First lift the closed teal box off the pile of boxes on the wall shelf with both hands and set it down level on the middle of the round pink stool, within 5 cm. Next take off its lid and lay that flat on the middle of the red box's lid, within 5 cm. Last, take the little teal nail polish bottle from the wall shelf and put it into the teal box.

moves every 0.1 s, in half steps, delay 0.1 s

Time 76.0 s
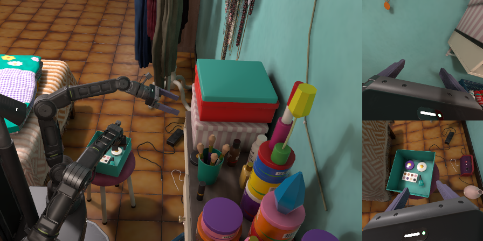C541 R440829566490588547599502515085e423755455 L518741555593537499502494400109e377731526

R505482490
R502494496502500500500
hold
hold
hold
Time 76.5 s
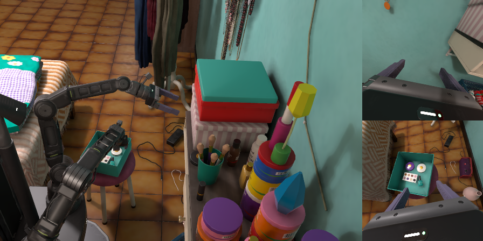C541 R442826564490586549599503516085e424752451 L518741555593537499502494400109e377731526

hold
hold
hold
hold
hold
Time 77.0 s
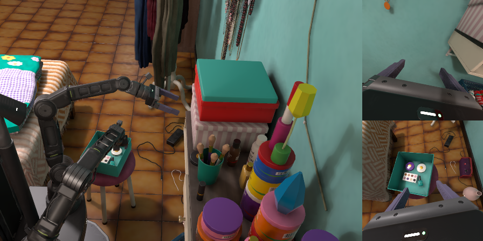C541 R442826564490586549599503516085e424752451 L518741555593537499502494400109e377731526

hold
hold
hold
hold
hold
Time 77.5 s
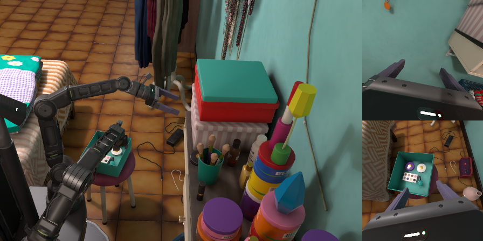C541 R442826564490586549599503516085e424752451 L518741555593537499502494400109e377731526

done
